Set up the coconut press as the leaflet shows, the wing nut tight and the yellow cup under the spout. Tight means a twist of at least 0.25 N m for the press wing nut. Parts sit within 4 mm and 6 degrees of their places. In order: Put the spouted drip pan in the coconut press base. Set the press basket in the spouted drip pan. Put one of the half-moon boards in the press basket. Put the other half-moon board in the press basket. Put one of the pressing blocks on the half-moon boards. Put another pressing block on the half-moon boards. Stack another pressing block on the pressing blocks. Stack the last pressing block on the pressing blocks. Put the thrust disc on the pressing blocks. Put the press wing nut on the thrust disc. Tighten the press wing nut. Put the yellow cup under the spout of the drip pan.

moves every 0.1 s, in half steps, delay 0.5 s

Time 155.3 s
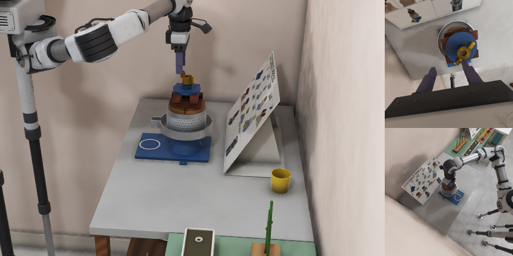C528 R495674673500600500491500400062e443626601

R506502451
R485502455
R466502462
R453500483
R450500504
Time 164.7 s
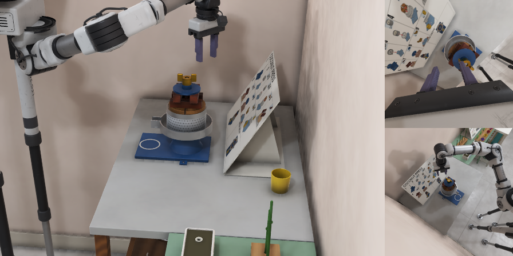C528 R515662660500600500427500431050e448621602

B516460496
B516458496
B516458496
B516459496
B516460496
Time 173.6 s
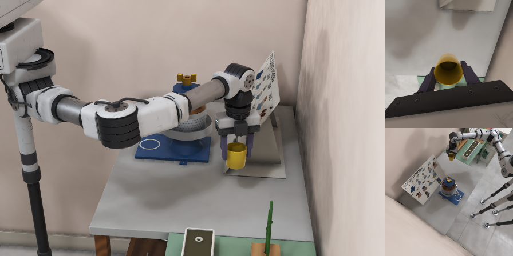C528 R526700588501600500596499528057e462647525

R418478569499470503500
R418478569501468502500
R418480569501468502500
R420486571501468502500
R422498574501466502500
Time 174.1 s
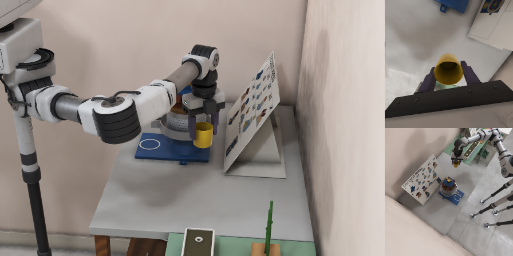C528 R504694606501600500584500554057e463643527

R426514576501466502500
R432528575501466502500
R439544572501468502500
R447558570501468502500
R455568567500470500500
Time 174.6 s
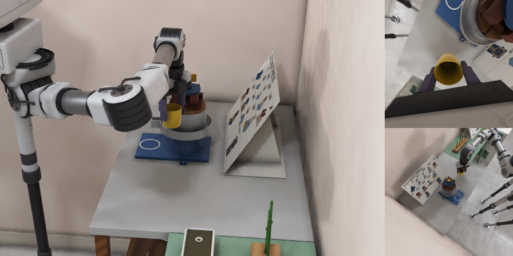C528 R485689623500600500566500575057e470639536

R460574564500472500500
R462576563500472500500
R464576562502472499500
R464574562502472499500
R469568556502476499500e516544568
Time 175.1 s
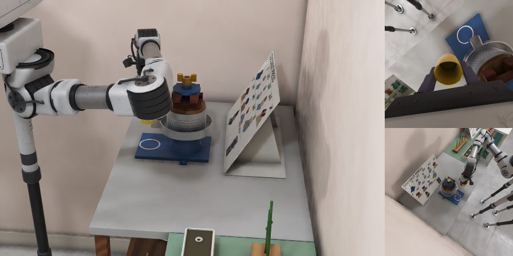C528 R468701643499600500540500592057e482643556

R492556536500484500500
R520544516501492502500
R537524502
R546508497
R543500496
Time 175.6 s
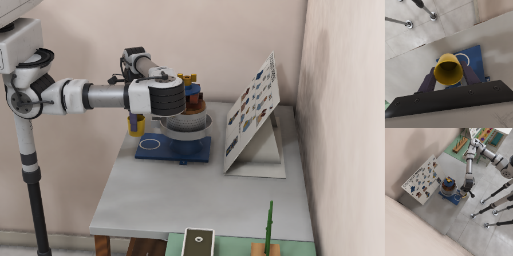C528 R457723661500600499512501599057e488654578

R536500496
R522500498
hold
hold
hold
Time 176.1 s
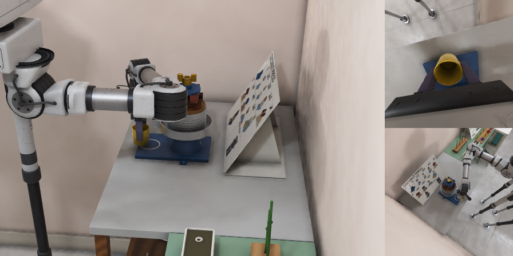C528 R464729663499600500509500600057e488657577

hold
hold
hold
R504506502502498499500
R505512504
R504510502
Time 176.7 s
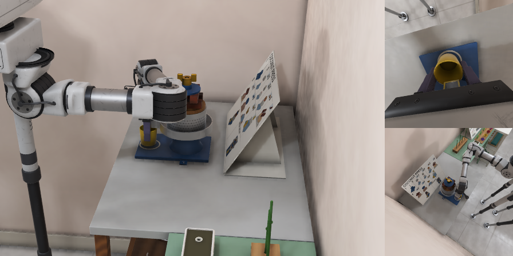C528 R468730663499600500509500600057e488657576

hold
hold
hold
R500500500500500500522
hold
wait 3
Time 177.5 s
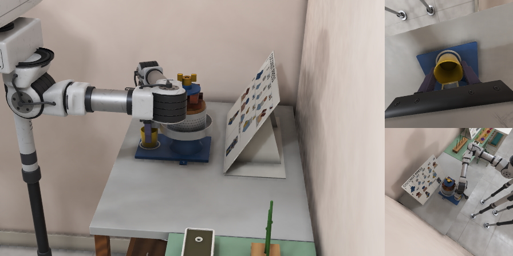C528 R469731663499600501508499600057e488658576

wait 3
R493482500
R488458500
R484434501
R481418503
R481404503
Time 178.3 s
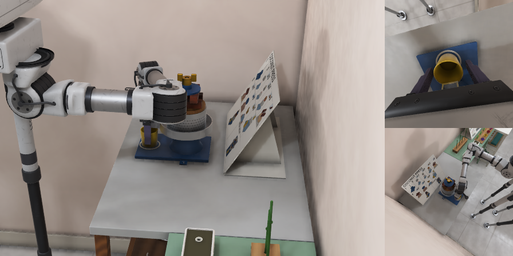C528 R469731663499600501508499600079e488658576

R484398501
R487400501
R487406501
R489426502
R494450502497500499500
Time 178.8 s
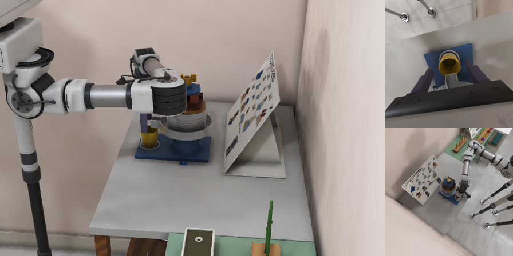C528 R465715663500600501508499600079e488648576

R497476502
R498494501500500500500
hold
hold
hold
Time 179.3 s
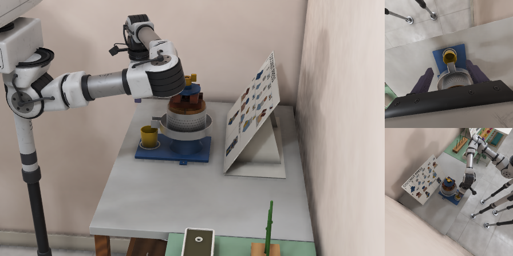C528 R462691664500600501508500600079e486637577

hold
hold
hold
hold
hold
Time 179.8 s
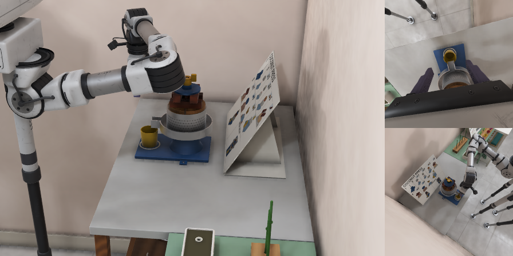C528 R462689664500600500508500600079e486636577

hold
hold
hold
hold
hold
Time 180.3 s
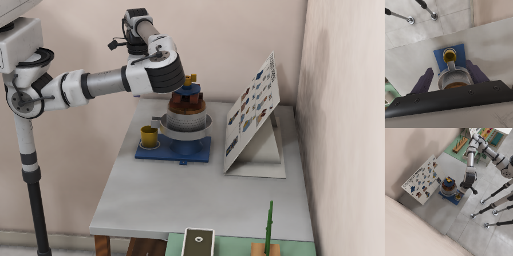C528 R462690664500600500508500600079e486636577

hold
hold
hold
hold
hold
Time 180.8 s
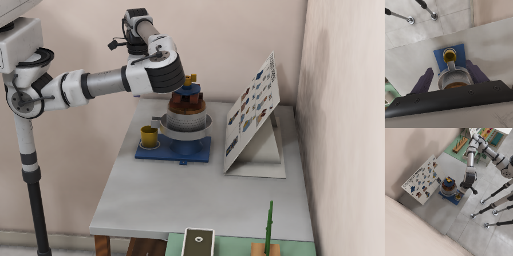C528 R462690664500600500508500600079e486636577

done
